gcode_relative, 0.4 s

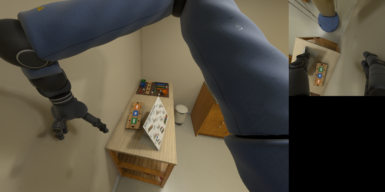R 422 236 502, 0 0 -100, 0 100 0, 152, tips 0 -92 177, 15 90 178, -15 90 178. Base. Head -6 36. Camera 144 -4 887, 80 -9 -60, -11 -99 0

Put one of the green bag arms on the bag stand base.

G91 G1 X-0.4 Y-2.4 Z0.6
M100 (base) -9.0 -57.3 0.3
